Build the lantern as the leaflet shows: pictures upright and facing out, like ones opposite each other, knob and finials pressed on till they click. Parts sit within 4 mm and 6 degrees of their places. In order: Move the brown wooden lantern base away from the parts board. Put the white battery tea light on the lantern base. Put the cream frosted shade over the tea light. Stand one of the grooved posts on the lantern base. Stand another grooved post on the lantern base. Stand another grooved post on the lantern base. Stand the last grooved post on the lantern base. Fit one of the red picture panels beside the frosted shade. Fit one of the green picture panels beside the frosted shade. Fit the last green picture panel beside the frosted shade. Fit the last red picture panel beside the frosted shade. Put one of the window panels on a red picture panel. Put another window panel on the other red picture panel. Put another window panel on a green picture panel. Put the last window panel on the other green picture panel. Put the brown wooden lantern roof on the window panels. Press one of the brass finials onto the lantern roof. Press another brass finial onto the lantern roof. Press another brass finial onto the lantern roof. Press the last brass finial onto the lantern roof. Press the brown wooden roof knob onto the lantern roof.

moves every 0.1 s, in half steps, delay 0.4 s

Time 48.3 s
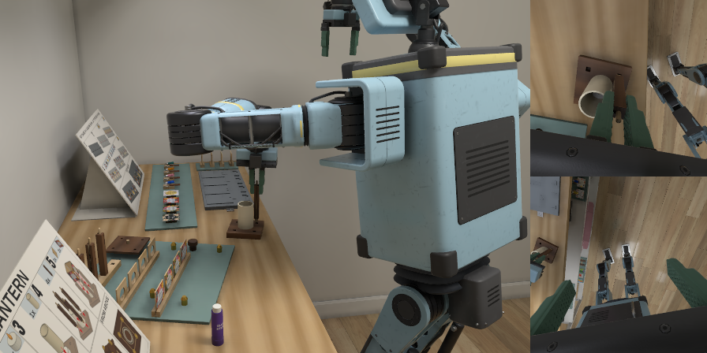C518 R558525623500600500580500560110e625506632 L496619566500600501599500490013e461558497

L500520500
L499524498502498499500
hold
hold
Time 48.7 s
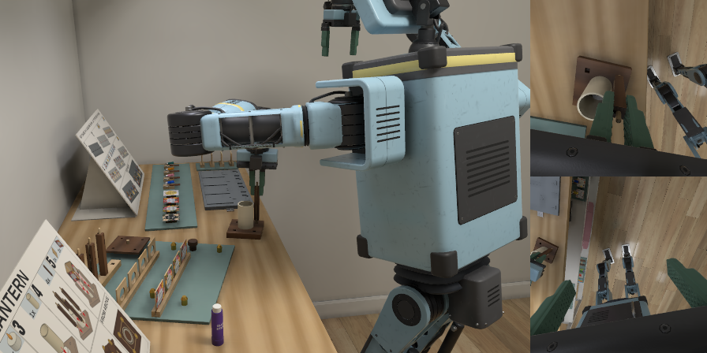C518 R558525623500600500580500560110e625506632 L496620566500600501599500490013e461558497

hold
hold
L498502501500500500510
hold
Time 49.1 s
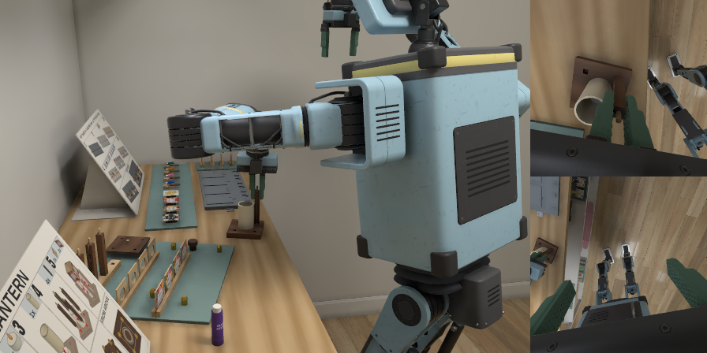C518 R557525623500600500580500560110e625506632 L497623566501600501600499490013e461559496

hold
hold
hold
hold
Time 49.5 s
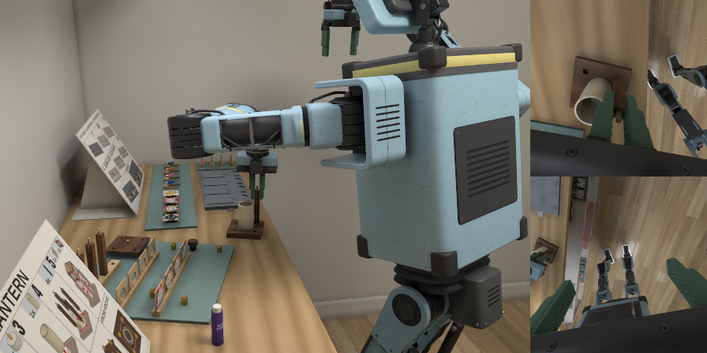C518 R558525623500600500580500560110e625506632 L497623566501600501600499490015e461559496

hold
L500480500
L500460500
L500444500
L497440495498500501504
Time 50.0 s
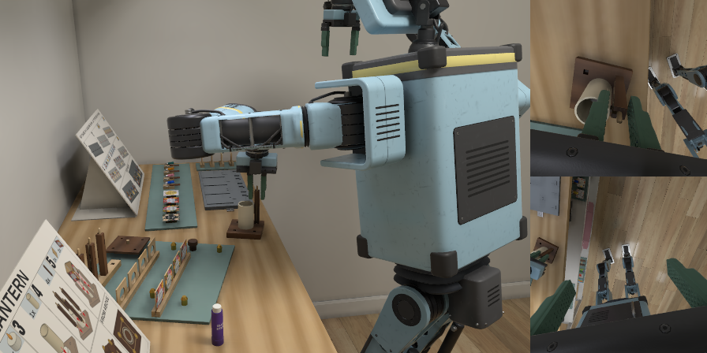C518 R558525623500600500580500560110e625506632 L496623566501600502600499491023e461560496

L476454476
L451474454e496480435
L432488438e499484411
L425494431
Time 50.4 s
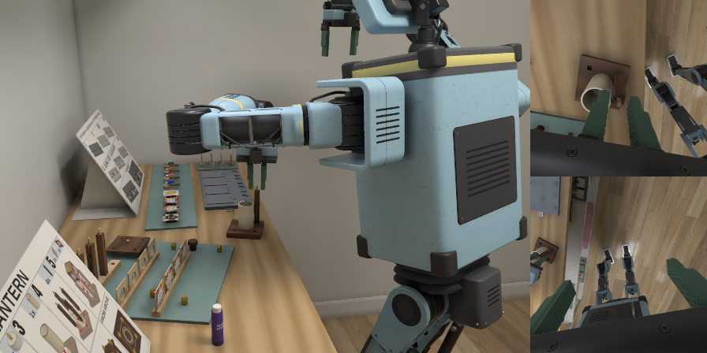C518 R558525623500600500580500560110e625506632 L496613566501600502600499490023e461557496

L421498428
L420498431
L422498430
L424498429
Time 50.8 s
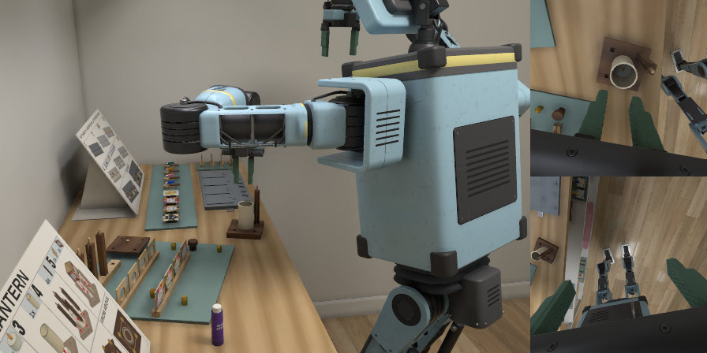C518 R557525623500600500580500560110e625506632 L485608555500600501600500490027e460552484

L421498428
L422498430
L422498430
L422498430
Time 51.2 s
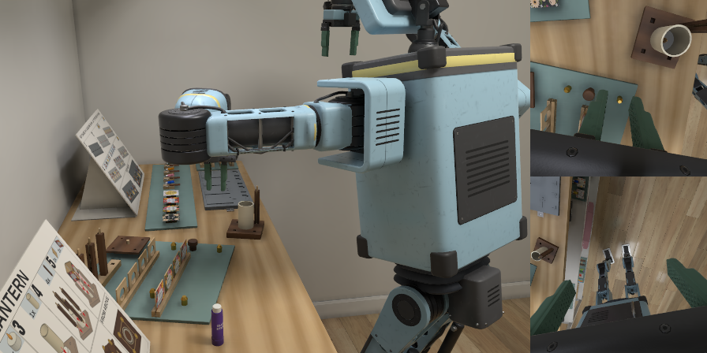C518 R558525623500600500580500560110e625506632 L465607538500600501600500490027e465551460

L422498430
L422498430
L423498432
L422498430
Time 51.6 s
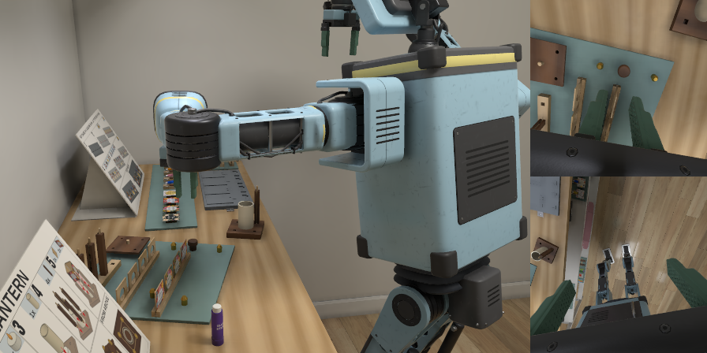C518 R558525623500600500580500560110e625506632 L450607524500600501600500490027e469550450

L422498430
L422498430498498501500
L423500432
L429502437498500501500
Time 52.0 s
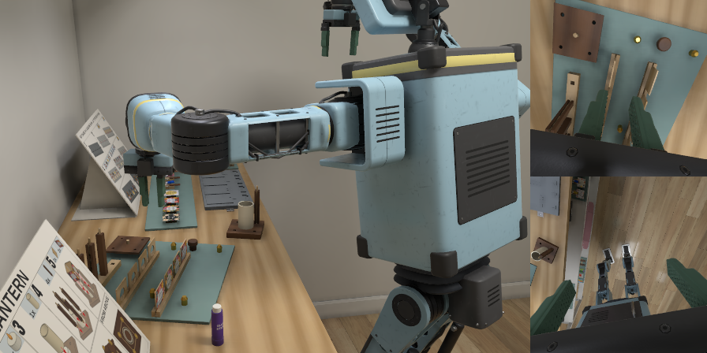C518 R558525623500600500580500560110e625506632 L431606507500600501600500490027e474549442

L448510453
L468518471
L484514487
hold
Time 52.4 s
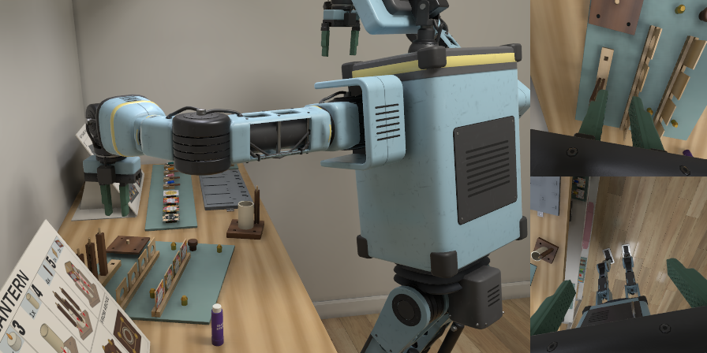C518 R558525623500600500580500560110e625506632 L416606493501600501600499491027e474549442

hold
hold
L500506500
L500514500
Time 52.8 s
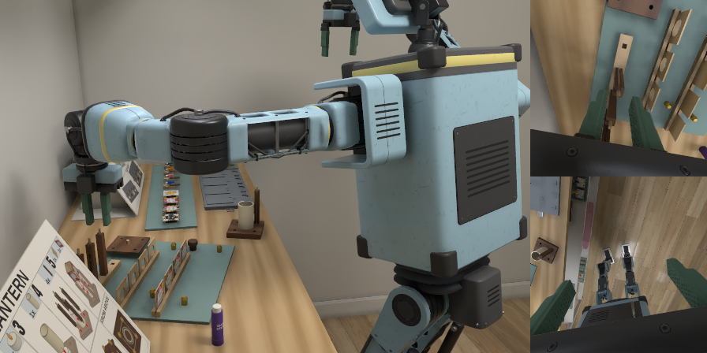C518 R557525623500600500580500560110e625506632 L410609488500600500600500491027e473550443

L500522500
L501528502
L500530500
L500530500
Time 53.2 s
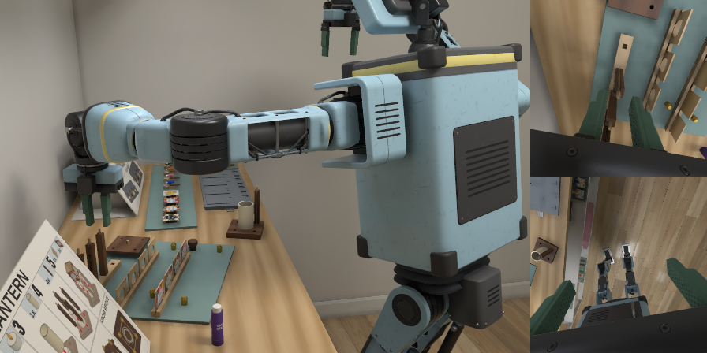C518 R558525623500600500580500560110e625506632 L410610488500600500600500491027e473550443

L498528501
L500526500
L500518500
L500510500
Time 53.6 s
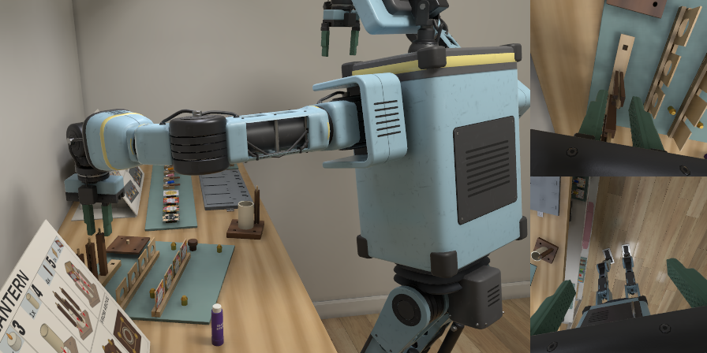C518 R558525623500600500580500560110e625506632 L410617488500600500600500491027e473551444

hold
hold
L500500500500500500473
hold
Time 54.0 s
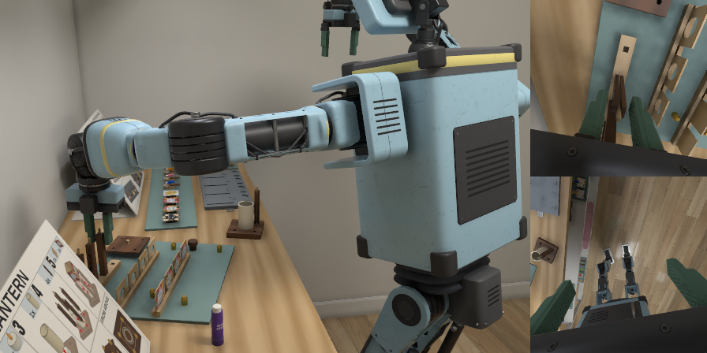C518 R558525623500600500580500560110e625506632 L410621488500600500600500491027e472551445

hold
hold
hold
hold
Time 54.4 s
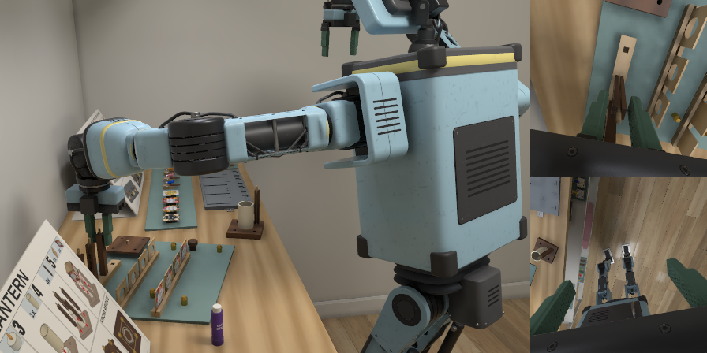C518 R558525623500600500580500560110e625506632 L410621488500600500600500491014e472551445

L500486500
L500468500
L502450499
L504440502
L520438515
